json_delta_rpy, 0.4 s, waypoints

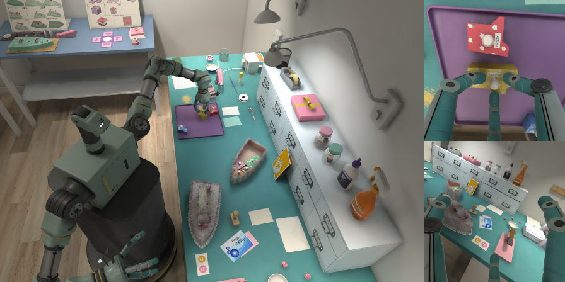R 400 -216 275, 57 82 -7, 81 -58 -12, 142, tips 0 -82 147, 71 41 147, -71 41 147. L 117 728 52, 0 -1 -100, 93 -36 0, 32, tips 0 24 147, 21 -12 146, -21 -12 147. Base. Camera 717 -453 1304, -27 59 -76, 90 44 3

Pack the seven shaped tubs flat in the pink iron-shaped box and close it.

{"right": {"position": {"x": 0.1, "y": 0.1, "z": 0.1}, "rotation": {"roll": 0.1, "pitch": -0.1, "yaw": 0.0}}, "left": {"position": {"x": -0.1, "y": 0.2, "z": -0.6}, "rotation": {"roll": 0.1, "pitch": 0.1, "yaw": 0.0}, "grip": 0.10, "thumb": {"thumb_x": 0.0, "thumb_y": -7.0, "thumb_z": 0.0}, "index": {"index_x": -6.6, "index_y": 3.5, "index_z": -0.5}, "middle": {"middle_x": 7.7, "middle_y": 3.5, "middle_z": -1.0}}, "base": {"forward": 0.1, "left": -0.1, "turn_left": 0.0}}
